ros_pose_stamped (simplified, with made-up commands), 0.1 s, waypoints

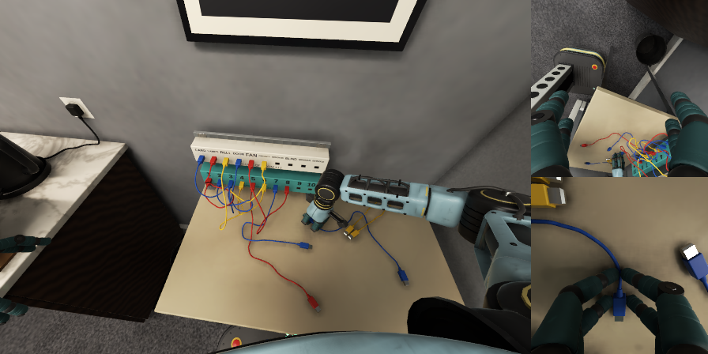R 416 -240 795, -1 0 -100, -53 85 0, 1, tips 19 -8 131, 19 9 131, -19 15 131, -19 -16 131. L 303 439 1021, 5 -26 -96, 99 16 1, 112, tips 19 66 131, 19 -66 131, -19 -66 131, -19 66 131. Base. Camera 127 -11 1446, 63 -11 -77, -17 -99 0
right_pose: {position: {x: 0.4161, y: -0.2397, z: 0.7952}, orientation: {x: 0.274, y: -0.962, z: 0.000, w: 0.004}}
right_gripper: {position: 0.0010}
right_thumb: {thumb_x: 0.0186, thumb_y: -0.0079, thumb_z: 0.1314}
right_index: {index_x: 0.0186, index_y: 0.0093, index_z: 0.1312}
right_middle: {middle_x: -0.0186, middle_y: 0.0150, middle_z: 0.1313}
right_ring: {ring_x: -0.0186, ring_y: -0.0157, ring_z: 0.1312}
left_pose: {position: {x: 0.3029, y: 0.4395, z: 1.0207}, orientation: {x: 0.641, y: 0.756, z: -0.085, w: 0.104}}
left_gripper: {position: 0.1117}
left_thumb: {thumb_x: 0.0185, thumb_y: 0.0662, thumb_z: 0.1308}
left_index: {index_x: 0.0186, index_y: -0.0660, index_z: 0.1308}
left_middle: {middle_x: -0.0186, middle_y: -0.0660, middle_z: 0.1308}
left_ring: {ring_x: -0.0186, ring_y: 0.0660, ring_z: 0.1309}
base: {forward: 0.0000, left: 0.0000, turn_left: 0.000}

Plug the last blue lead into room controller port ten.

right_pose: {position: {x: 0.4162, y: -0.2402, z: 0.7938}, orientation: {x: 0.270, y: -0.963, z: 0.001, w: 0.005}}
right_gripper: {position: 0.0001}
right_thumb: {thumb_x: 0.0186, thumb_y: -0.0019, thumb_z: 0.1314}
right_index: {index_x: 0.0186, index_y: 0.0030, index_z: 0.1316}
right_middle: {middle_x: -0.0186, middle_y: 0.0159, middle_z: 0.1313}
right_ring: {ring_x: -0.0186, ring_y: -0.0165, ring_z: 0.1310}
left_pose: {position: {x: 0.3032, y: 0.4391, z: 1.0209}, orientation: {x: 0.641, y: 0.756, z: -0.085, w: 0.104}}
left_index: {index_x: 0.0186, index_y: -0.0659, index_z: 0.1309}
left_middle: {middle_x: -0.0186, middle_y: -0.0659, middle_z: 0.1308}
left_ring: {ring_x: -0.0186, ring_y: 0.0659, ring_z: 0.1310}
base: {forward: 0.0000, left: -0.0004, turn_left: 0.001}
